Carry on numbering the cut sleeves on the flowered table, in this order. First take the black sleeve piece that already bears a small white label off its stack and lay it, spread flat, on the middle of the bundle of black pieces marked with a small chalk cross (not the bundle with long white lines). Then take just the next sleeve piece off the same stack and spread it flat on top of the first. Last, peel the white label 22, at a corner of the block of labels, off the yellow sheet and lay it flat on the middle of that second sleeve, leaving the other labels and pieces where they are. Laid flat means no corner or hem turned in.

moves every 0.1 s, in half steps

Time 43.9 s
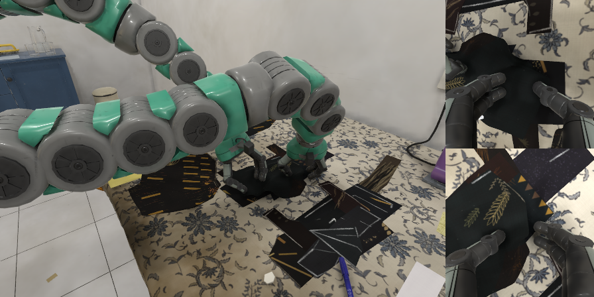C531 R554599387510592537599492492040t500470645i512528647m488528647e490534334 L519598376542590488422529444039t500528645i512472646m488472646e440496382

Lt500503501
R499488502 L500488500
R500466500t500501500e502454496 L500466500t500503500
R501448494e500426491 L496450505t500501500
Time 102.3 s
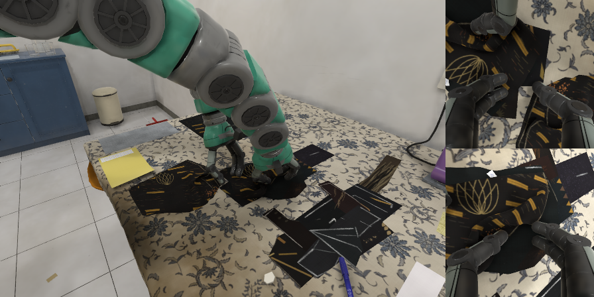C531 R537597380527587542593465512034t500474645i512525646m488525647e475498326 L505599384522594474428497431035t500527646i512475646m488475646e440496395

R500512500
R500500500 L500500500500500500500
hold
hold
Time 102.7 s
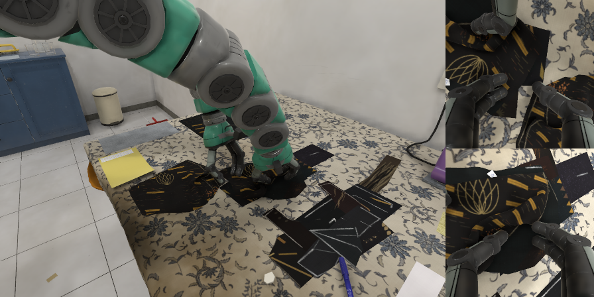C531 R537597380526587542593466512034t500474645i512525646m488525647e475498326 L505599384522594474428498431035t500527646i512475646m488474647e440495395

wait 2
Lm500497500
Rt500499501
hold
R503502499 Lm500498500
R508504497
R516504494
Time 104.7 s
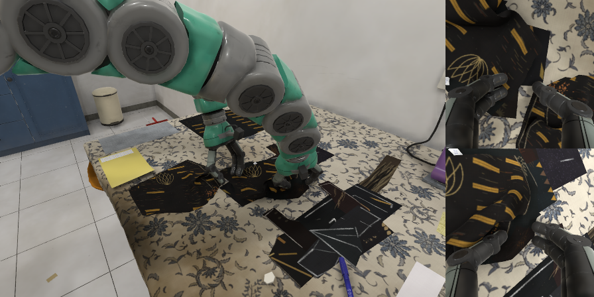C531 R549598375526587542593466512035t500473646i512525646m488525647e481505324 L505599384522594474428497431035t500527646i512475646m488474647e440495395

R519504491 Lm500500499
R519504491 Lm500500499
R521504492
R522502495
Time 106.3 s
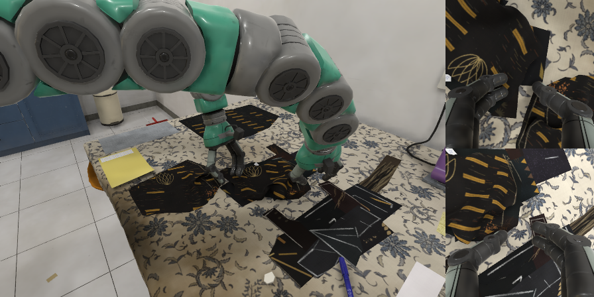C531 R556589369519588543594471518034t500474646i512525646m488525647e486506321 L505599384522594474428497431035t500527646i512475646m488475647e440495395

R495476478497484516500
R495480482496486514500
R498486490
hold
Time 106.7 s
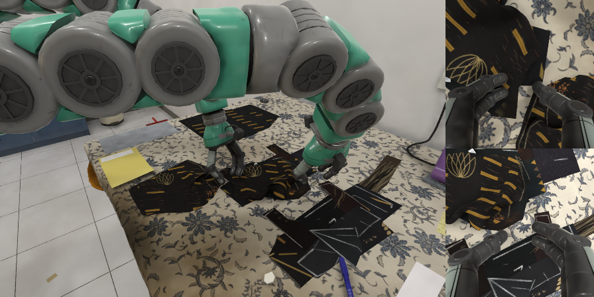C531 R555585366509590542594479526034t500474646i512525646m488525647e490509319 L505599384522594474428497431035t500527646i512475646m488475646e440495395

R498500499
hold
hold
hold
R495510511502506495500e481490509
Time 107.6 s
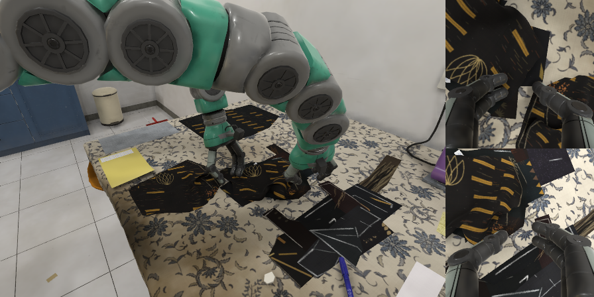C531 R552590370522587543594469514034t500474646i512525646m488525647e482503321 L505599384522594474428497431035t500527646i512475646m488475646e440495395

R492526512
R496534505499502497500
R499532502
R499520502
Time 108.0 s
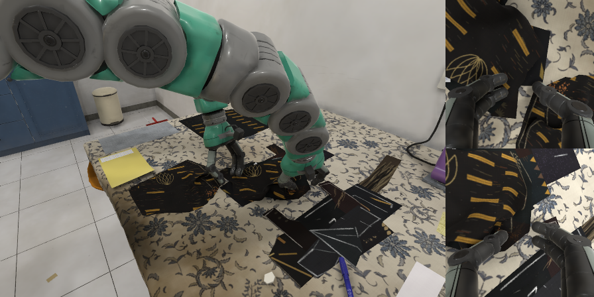C531 R552597372526587542593466512034t500474646i512525646m488525647e481506323 L505599384522594474428497431035t500527646i512475646m488475646e440495395

hold
hold
hold
R500506500 L500504500
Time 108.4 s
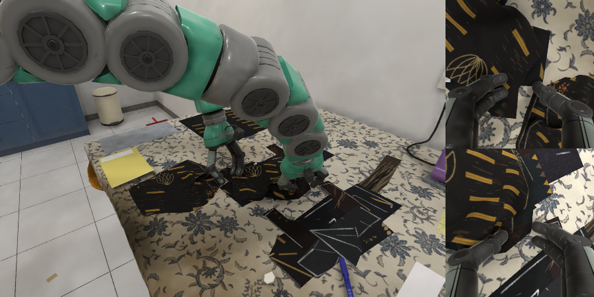C531 R552597372526587542593466512034t500474646i512525646m488525647e481506323 L505599384522594474428497431035t500527646i512475646m488475646e440495395

R500512500 L500506500
hold
Lm500499501
Rt500498501
Rt500497501
hold
Lm500499502
R503504499t500496501
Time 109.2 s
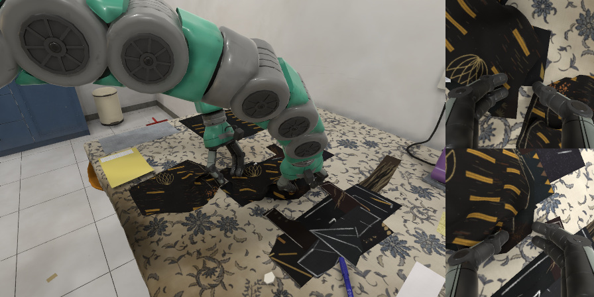C531 R551598372526587542593466512033t500475645i512525646m488525647e482507323 L505599384522594474428498431034t500527646i512475646m488476646e440496395

R508504497 Lm500498502
R515504496t500496501
R520504494
R520504494 Lm500497501
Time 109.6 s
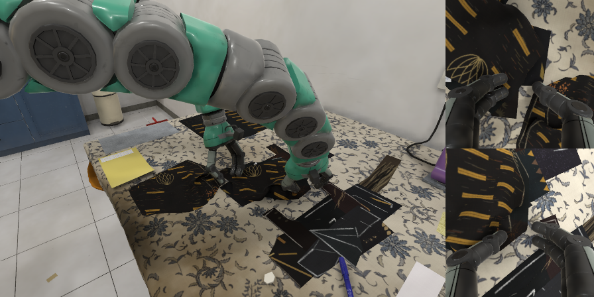C531 R554598372526587542593466512035t500473645i512525646m488525647e483508323 L505599384522594474428498431034t500527646i512475646m488476647e440495395

R519504493t500498501
R519506493
R520506494
R520506494t500499501 Lm500497501
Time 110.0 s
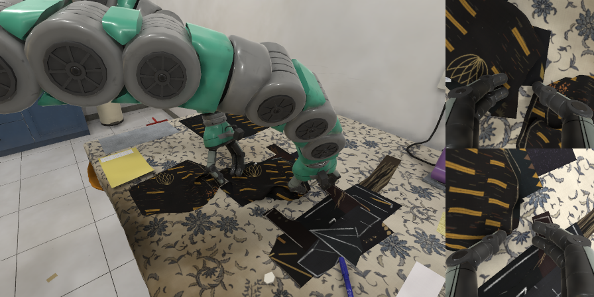C531 R558598370526587542593466512036t500472646i512525646m488525647e485511323 L505599384522594474428498431035t500527646i512475646m488476647e440495395

R519506493 Lm500496501
R519506493t500500501
R515506496
hold
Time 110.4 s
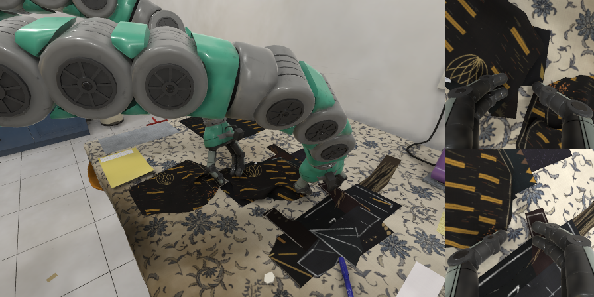C531 R561598369526587542593466512035t500473646i512525646m488525647e486514323 L505599384522594474428498431035t500527646i512475646m488476646e440495395

R500506500
Rt500500499 Lm500496501
hold
R500500500
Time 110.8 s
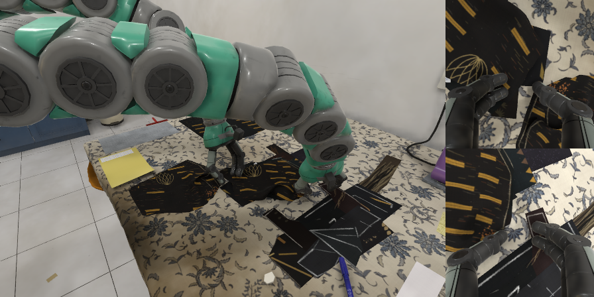C531 R561598369526587542593466512034t500474645i512525646m488525647e486514323 L505599384522594474428498431035t500527646i512475646m488476646e440495395

R498480499
R495464496
R489462491501498503500 Lm500495501
R483470484501494507500
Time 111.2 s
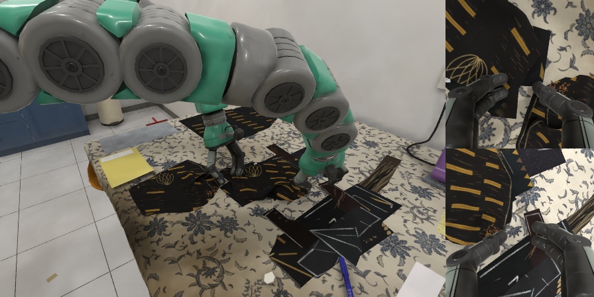C531 R559591368525587543593467513035t500473645i512525646m488525647e485509321 L505599384522594474428498431035t500527646i512475646m488475646e440495395

R479482479502490516500
R474490475503486523500 Lm500495502
R469490466503482528500
R461490460502480529500
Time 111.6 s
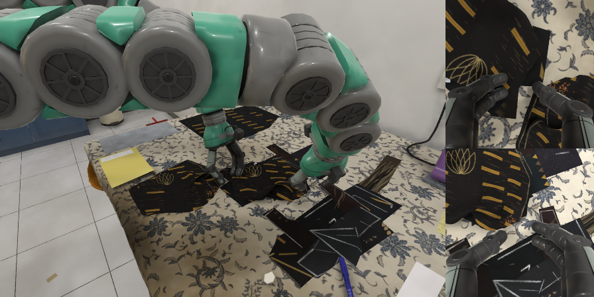C531 R554589363509589546596479521035t500473645i512525646m488525647e488510316 L505599384522594474428498431035t500527646i512475646m488475646e440495395

R459488460502480529500
R460494462502482529500
R467496470503484523500e530528467
R477496479502488516500e525512469
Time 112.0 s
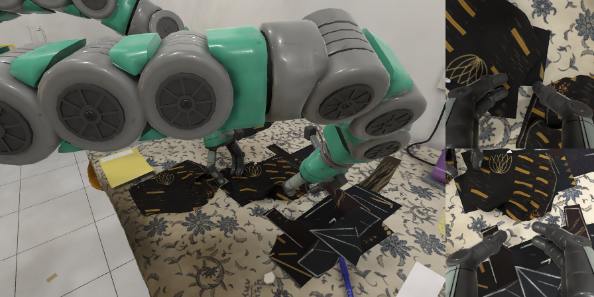C531 R545587355486587547594497533035t500473645i512525646m488525647e493514310 L505599384522594474428498431035t500527646i512475646m488475646e440495395

Re517508481
R497500497500498504500
hold
hold
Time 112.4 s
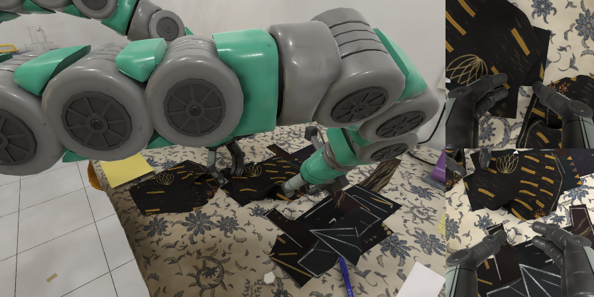C531 R544586354483587546594500535035t500473645i512525646m488525647e495515307 L505599384522594474428498431035t500527646i512475646m488475646e440495395

hold
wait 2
R500502500
Lm500494502
hold
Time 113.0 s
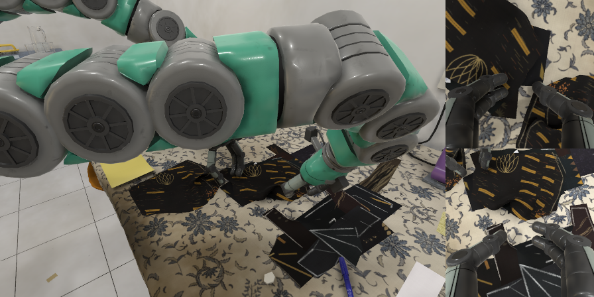C531 R544587354483587546594500535035t500473645i512525646m488525647e496515307 L505599384522594474428498431035t500527646i512475646m488475646e440495395

hold
R496500505498508504500
R493502510498518505500
R490502517499526508500
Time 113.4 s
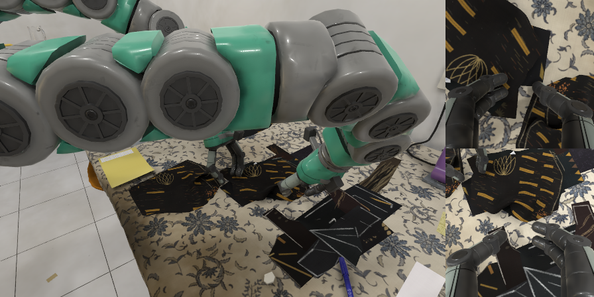C531 R543587355484587547596503527035t500473645i512525646m488525647e495513308 L505599384522594474428498431035t500527646i512475646m488475647e440495395

R491498520498530510500
R486500520495532511500
R489502519495534511500
R486502522495534511500
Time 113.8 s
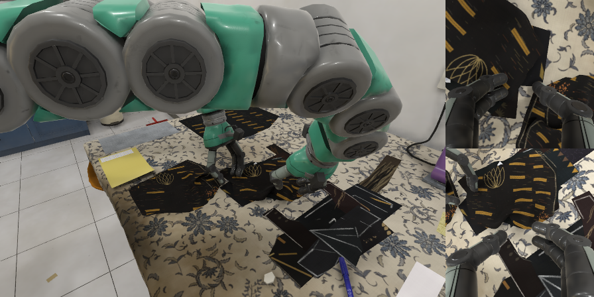C531 R540588359487587548599511506035t500473645i512525646m488525647e491508310 L505599384522594474428498431035t500527646i512475646m488475647e440495395

R489498524495534511500
R487500523494534513500
R488504521495534511500
R488502521495534511500
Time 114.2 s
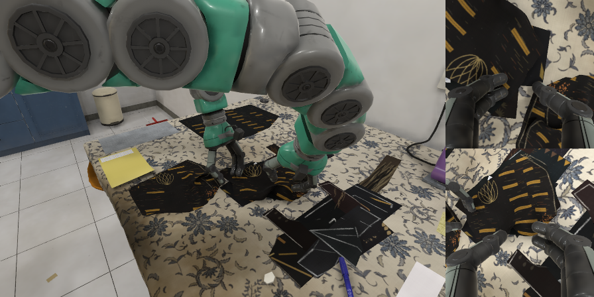C531 R538588365493588547595520478035t500473645i512525646m488525647e488503313 L505599384522594474428498431035t500527646i512475646m488475647e440495395

R486502522497534512500
R487500523497534512500
R488500521495534511500
R490502517495534511500
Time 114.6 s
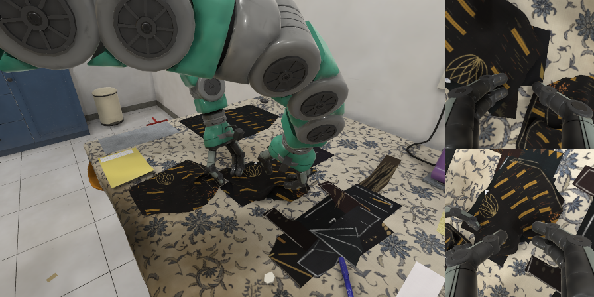C531 R535588369497589546585527454035t500473645i512525646m488525647e484499316 L505599384522594474428498431035t500527646i512475646m488475647e440495395

R492504512495532511500
R493504510498526510500
R493506510498518505500
R495516511499510502500
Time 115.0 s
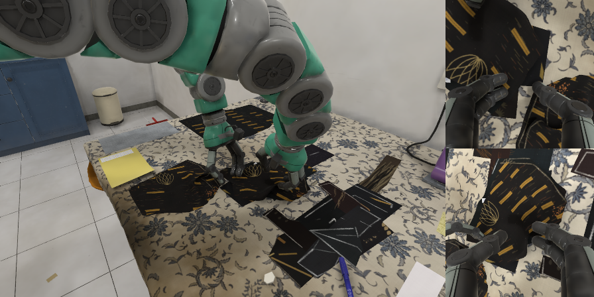C531 R534590371500590545574530440035t500473645i512525646m488525647e483498318 L505599384522594474428498431035t500527646i512475646m488475647e440495395

R496526509 Lm500494502
R498532505
R497532501
R498522499
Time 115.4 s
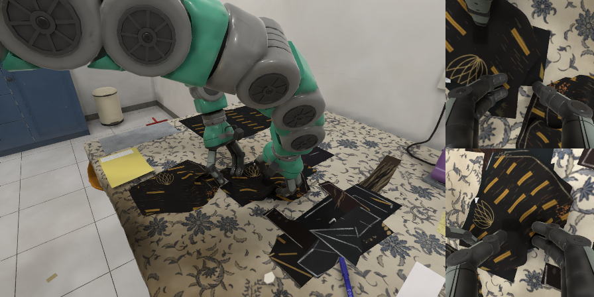C531 R533595372500589545573531439035t500473645i512525646m488525647e483501320 L505599384522594474428498431035t500527646i512475646m488475647e440495395

hold
Lm500493502
hold
R500502500
R500506500
R500510500
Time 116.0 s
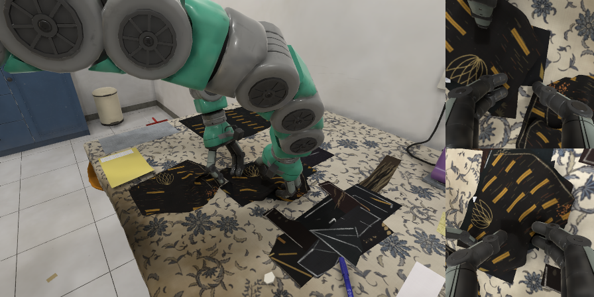C531 R533597372500589545573531439035t500473645i512525646m488525647e483502320 L505599384522594474428498431035t500527646i512475646m488475647e440495395

R500508500
R500504500
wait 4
R501502498m500501501
R503502493
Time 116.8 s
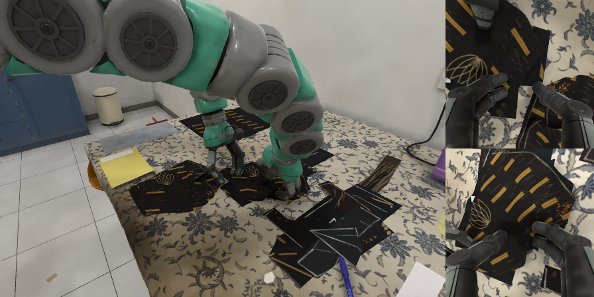C531 R533597372500589545573530439034t500473645i512525646m488524646e483503320 L505599384522594474428498431035t500527646i512475646m488475647e440495395

R504502486 Lm500493501
R506502483
R506502483m500503501
R505500485m500504501
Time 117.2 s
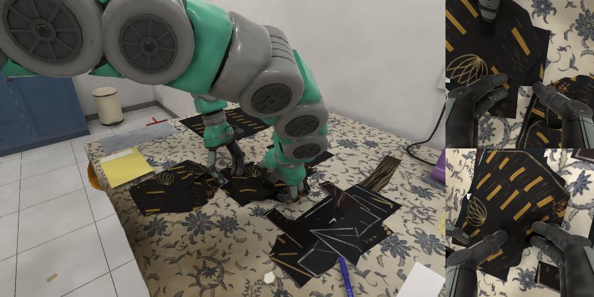C531 R534598370500589545573530439034t500473645i512525646m488523646e484503318 L505599384522594474428498431035t500527646i512475646m488475646e440495395

R505500485
R507502485m500504501
R507502485 Lm500494502
R505502485
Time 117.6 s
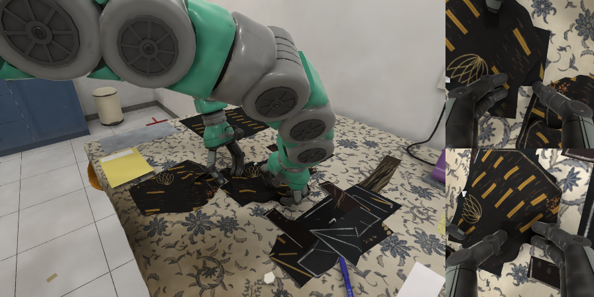C531 R536597366500589545573530439034t500473645i512525646m488524647e485503315 L505599384522594474428498431035t500527646i512475646m488475646e440495395

R503502488
Rm500505500
hold
Rm500505501
hold
R500500500
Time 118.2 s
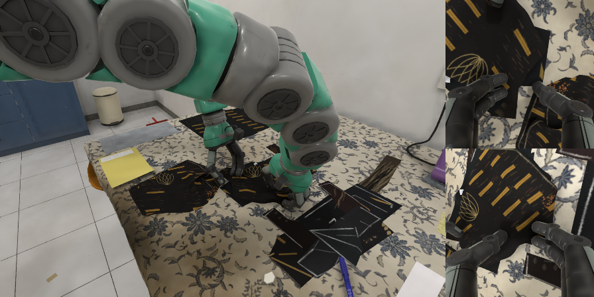C531 R536598364500589545573530439034t500473645i512525646m488525646e485503314 L505599384522594474428498431035t500527646i512475646m488475646e440495395

R500486500 L500492500
R500466500m500504501 L499470502m500494503
R499452497498498499500m500500501 L496456505m500499501
R497452492497498497500m500498499 L489454510500498500500m500504499
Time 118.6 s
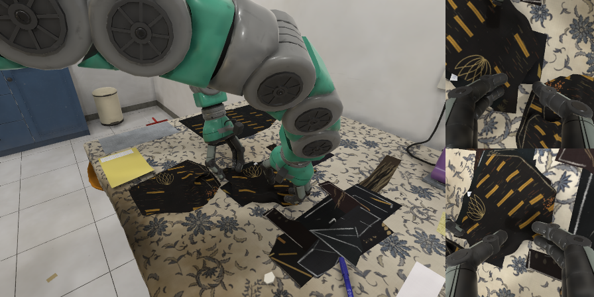C531 R536592364500590544574530439036t500473645i512525646m488528647e484499314 L505594384522594474428498431038t500527646i512475646m488469649e438492395

R495456487496494489500m500497499 L482464516498488499500m500505498
R493460481493488481500 L478474521499478497500m500504498
R490462478490484474500 L472476527500470496500
R492456474487484470500 L467468534501464494500
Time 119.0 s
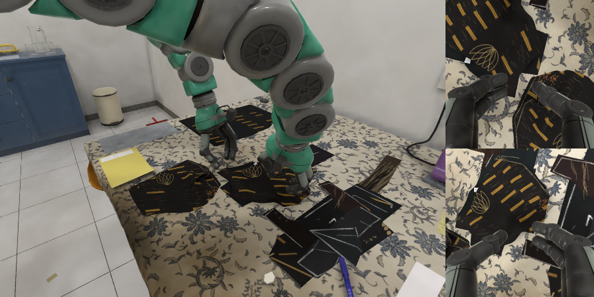C531 R535584361507591541580520443035t500473645i512525646m488526647e478487311 L501588388527593476436499423035t500527646i512475646m488474647e431483398

R489460475488486473500 L459470538498464495500
R490466478491488481500 L457468538498464495500
R495480487494492489500 L466470535500468496500
L471480524501476498500
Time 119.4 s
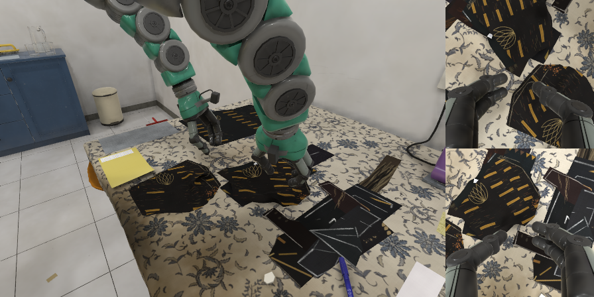C531 R533576356519591536587501450035t500473645i512525646m488526647e472478308 L493582396537592484459500409035t500527646i512475646m488475646e420474401

L484486517501486498500
R502498501
hold
hold
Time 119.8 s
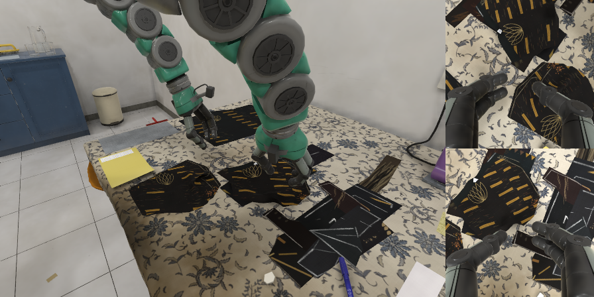C531 R533576356520592535587500451035t500473645i512525646m488526647e472477308 L490579399539591487467501406035t500527646i512475646m488475646e418472400

hold
hold
hold
R502498501
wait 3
Rt500497501i500503501m500503501
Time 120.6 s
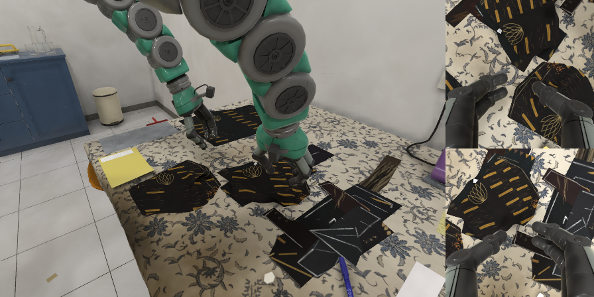C531 R533576356520592535587500451035t500473645i512525646m488526647e472477308 L490579399539591487467501406035t500527646i512475646m488475646e418472400

Rt500486504i500516504m500515504
Rt500471505i500533504m500533504
Rt500460500i500537500m500537500
Rt500466496i500533496m500533496
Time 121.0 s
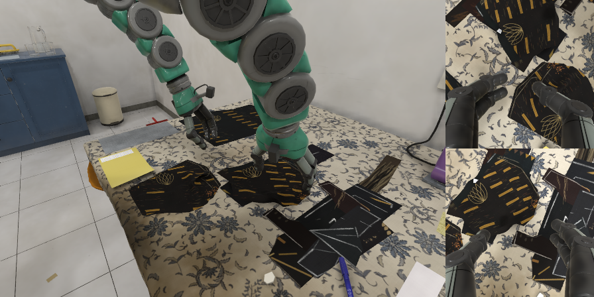C531 R533576356520592535587500451103t500439649i512559650m488559650e472477308 L490579399539591487467501406035t500527646i512475646m488475646e418472400

Rt500480496
Rt500490497
hold
Rt500499499i500500499 Lt500501500i500499500m500499500
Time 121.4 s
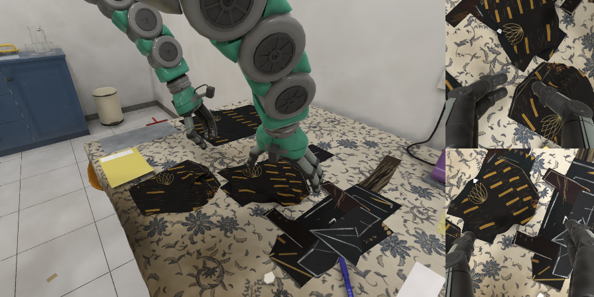C531 R533576356520592535587500451126t500425646i512573647m488573647e472477308 L490579399539591487467501406035t500527646i512475646m488475646e418472400

R506498487500504500500t500506500i500494500m500495500 L490502498499494502500t500506500i500494500m500494500
R514496469498510499500t500512500i500489500m500489500 L473504497498486504500t500512500i500488500m500488500
R521494453497514501500t500512500i500488500m500489500 L456506495499476506500t500512500i500488500m500488500
R527492446497514501500t500510499i500489499m500490499 L445506495500470509500
